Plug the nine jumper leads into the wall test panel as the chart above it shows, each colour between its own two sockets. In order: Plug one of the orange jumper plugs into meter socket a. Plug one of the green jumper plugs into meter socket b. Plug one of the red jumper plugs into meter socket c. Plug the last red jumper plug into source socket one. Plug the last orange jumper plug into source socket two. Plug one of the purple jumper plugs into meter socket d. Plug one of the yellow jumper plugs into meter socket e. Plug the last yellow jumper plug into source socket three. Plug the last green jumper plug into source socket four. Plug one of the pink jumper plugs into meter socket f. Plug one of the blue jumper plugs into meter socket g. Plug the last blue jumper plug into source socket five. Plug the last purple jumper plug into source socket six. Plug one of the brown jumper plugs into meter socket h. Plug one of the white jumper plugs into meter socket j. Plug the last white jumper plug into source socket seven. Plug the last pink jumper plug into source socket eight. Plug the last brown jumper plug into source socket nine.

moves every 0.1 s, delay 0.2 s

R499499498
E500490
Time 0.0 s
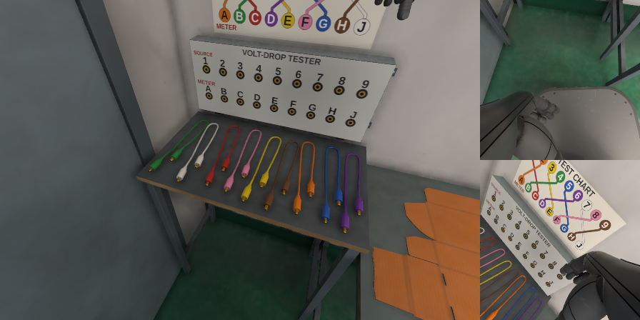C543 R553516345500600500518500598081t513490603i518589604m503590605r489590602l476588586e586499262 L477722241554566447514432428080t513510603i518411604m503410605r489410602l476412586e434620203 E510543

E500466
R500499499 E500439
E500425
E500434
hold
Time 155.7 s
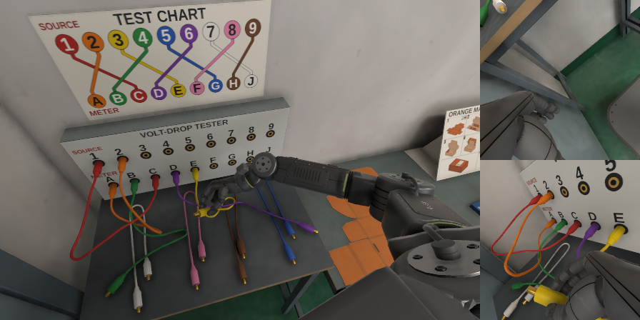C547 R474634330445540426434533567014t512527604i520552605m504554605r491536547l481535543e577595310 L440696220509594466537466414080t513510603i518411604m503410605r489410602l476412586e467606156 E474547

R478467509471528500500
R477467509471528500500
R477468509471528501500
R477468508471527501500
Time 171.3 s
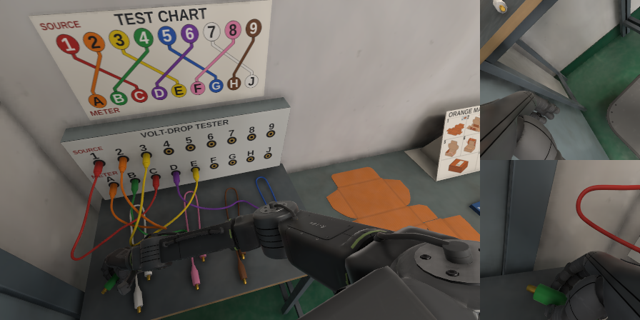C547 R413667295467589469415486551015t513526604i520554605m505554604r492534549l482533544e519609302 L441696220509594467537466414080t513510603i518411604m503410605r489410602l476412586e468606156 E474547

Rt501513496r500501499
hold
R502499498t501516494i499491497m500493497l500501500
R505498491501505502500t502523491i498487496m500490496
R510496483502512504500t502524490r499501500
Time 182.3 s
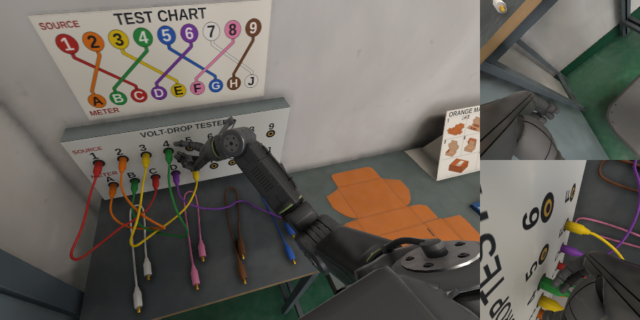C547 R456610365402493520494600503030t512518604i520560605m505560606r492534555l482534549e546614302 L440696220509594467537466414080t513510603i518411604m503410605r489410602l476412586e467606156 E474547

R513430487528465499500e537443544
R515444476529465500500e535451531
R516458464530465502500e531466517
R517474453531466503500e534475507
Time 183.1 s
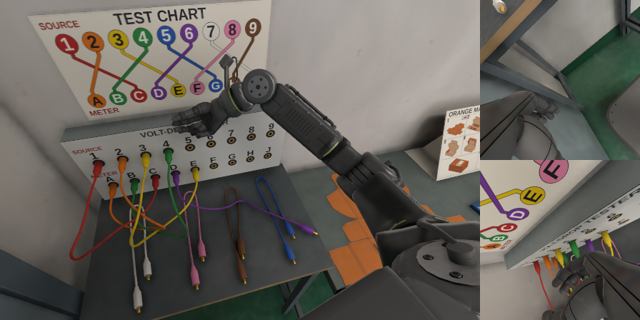C547 R464580347413504450474582551030t512518604i520560605m505560606r492534555l482533550e567592317 L440695220509594466537466414080t513510603i518411604m503410605r489410602l476412586e467606156 E474547

R518527428531466507500
R516530431531466507500
R514534436531466507500
R512536441530466507500
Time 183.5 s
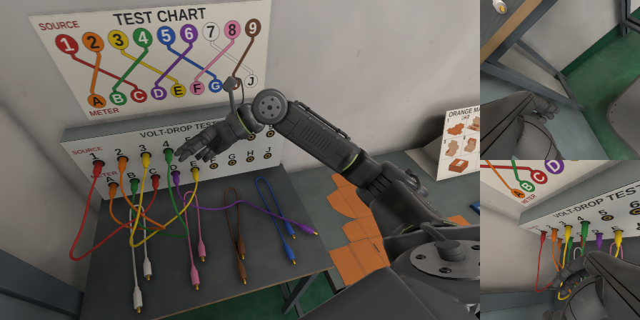C547 R471587325434519427450561561030t512518604i520560605m505560606r492534555l482533550e575595311 L440696220509594466537466414080t513510603i518411604m503410605r489410602l476412586e467606156 E474547

R511539445530465507500
R510541450529465507500
R508543454529465508500
R506545458528465508500
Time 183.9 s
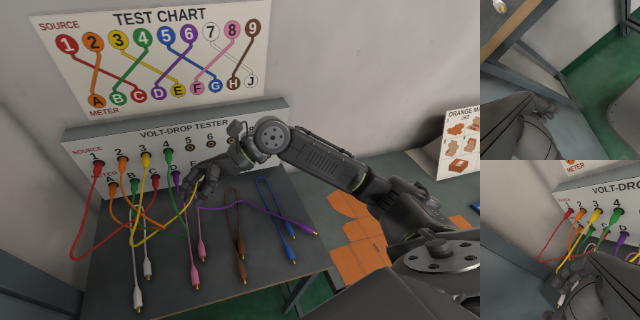C547 R475599307460541418425537555030t512518604i520560605m505560606r492534555l482533550e578599306 L440696220509594467537466414080t513510603i518411604m503410605r489410602l476412586e467606156 E474547

R504547463528465508500
R501549470527464508500
R497552478526464508500e483507504
R493554487525463509500e477506508
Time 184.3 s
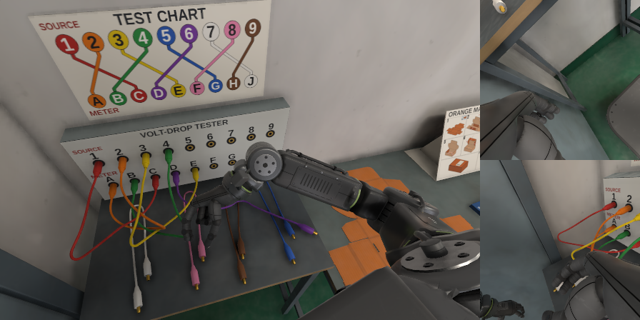C547 R478614295485563424406516531030t512518604i520560605m505560606r492534555l482533550e576603304 L440696220509594467537466414080t513510603i518411604m503410605r489410602l476412586e467606156 E474547

R488555497525463509500e471502514
R483558507522466508500e465502515
R478561518518472507500e460505512
R475562527512480505500
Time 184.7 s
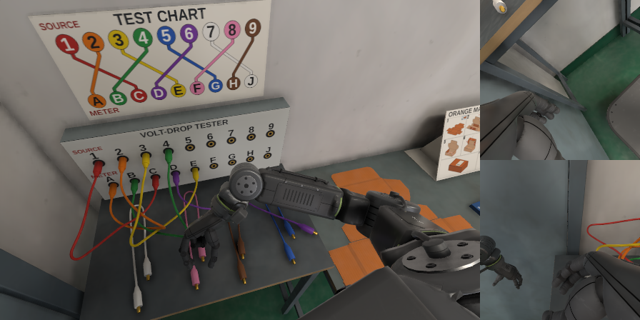C547 R476631291505581441400503495030t512518604i520560605m505560606r492534555l482533550e568605307 L440695220509594467537466414080t513510603i518411604m503410605r489410602l476412586e467606156 E474547

R473559533
R475551534
R478542530
R484529523
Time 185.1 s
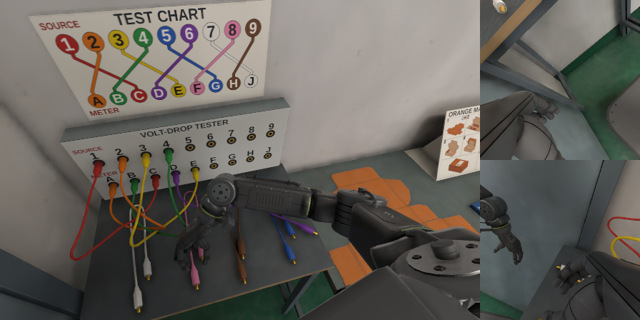C547 R469650300513587453403500474030t512518604i520560605m505560606r492534555l482533550e555608308 L440696220509594467537466414080t513510603i518411604m503410605r489410602l476412586e468606156 E474547

R490517514
hold
hold
hold
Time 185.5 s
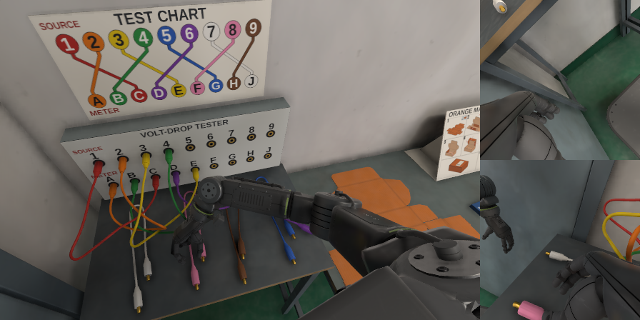C547 R464660307513588454404500473030t512518604i520560605m505560606r492534555l482533550e548609308 L441696220509594467537466414080t513510603i518411604m503410605r489410602l476412586e468606156 E474547

hold
hold
R501507495501499500500
R502516490502498500500
R503525485502497500500
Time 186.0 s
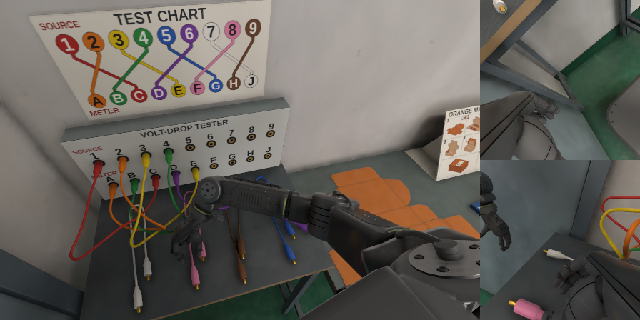C547 R464660307512588454403500474030t512518604i520560605m505560606r492534555l482533550e547609308 L440696220509594467537466414080t513510603i518411604m503410605r489410602l476412586e467606156 E474547

R504530483
R504529484501498501500
R504527486
R503521488
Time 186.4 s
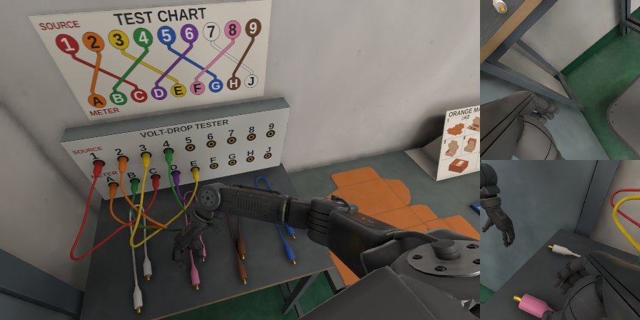C547 R465667303513589456404500472030t512518604i520560605m505560606r492534555l482533550e547612305 L440696220509594467537466414080t513510603i518411604m503410605r489410602l476412586e468606156 E474547

R503516491
R502510494
hold
hold
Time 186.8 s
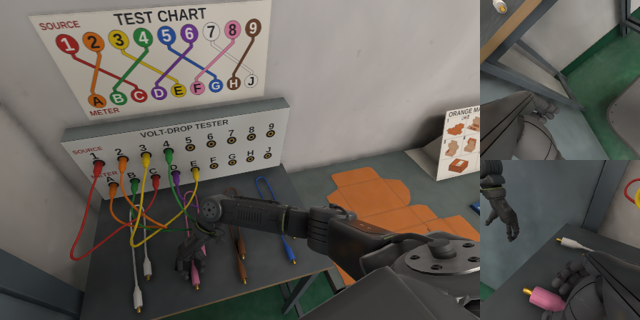C547 R466674300513589456404500471030t512518604i520560605m505560606r492534555l482533550e547614302 L440696220509594467537466414080t513510603i518411604m503410605r489410602l476412586e468606156 E474547

hold
R501500499t500503500i500497500m500497500
R501499499t500508500i500491500m500492500
Rt500505500i500495500m500496500
Rt501506499i499497499m500497499r500500499l500500499
